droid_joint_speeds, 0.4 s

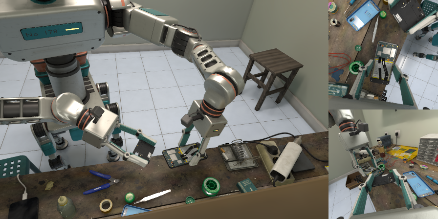R joints 108 15 -97 94 30 -40 -96, 751 145 134, 65 68 -33, 72 -69 0, 64. L joints 110 28 -72 50 -132 121 -111, 779 284 91, -2 -22 -98, -100 5 1, 67. Torso joints 136. Camera 1110 -15 685, -62 36 -69, 45 89 7

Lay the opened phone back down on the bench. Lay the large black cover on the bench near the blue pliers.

[-0.39, -0.30, 0.16, -0.03, -0.17, -1.11, 0.62, 0.58, -0.08, 0.03, -0.07, 0.01, -0.12, -0.11, 0.12, 0.62, 0.001]
